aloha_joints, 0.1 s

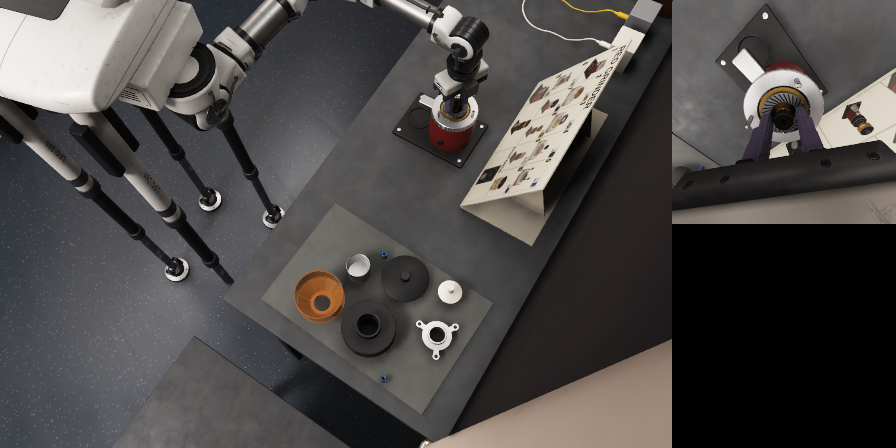R joints -72 102 95 88 -102 -86 -155, 740 261 151, 0 0 -100, 65 76 0, 31. Torso joints 640. Base. Camera 834 -534 1324, -20 33 -92, 94 34 -8
[-1.253, 1.781, 1.650, 1.540, -1.782, -1.498, -2.702, 0.28, 0.640, 0.000, 0.000, 0.000]

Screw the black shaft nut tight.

[-1.253, 1.780, 1.650, 1.539, -1.782, -1.498, -2.701, 0.00, 0.640, 0.000, 0.000, 0.000]
